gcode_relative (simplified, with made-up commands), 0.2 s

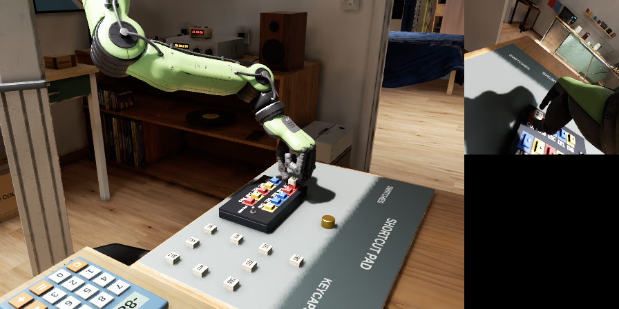R 394 -489 59, -3 -1 -100, 50 -87 0, 15, tips 15 26 124, 15 68 126, 7 44 69, -10 41 63. Base. Camera -91 -1170 445, 41 83 -37, 90 -44 0

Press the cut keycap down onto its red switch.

G91 G1 X-0.1 Y0.3 Z2.4 A0.0 B0.0 C0.0 S14.4
M100 (index) 0.2 -1.0 -1.0
M100 (ring) -0.5 -0.2 1.1
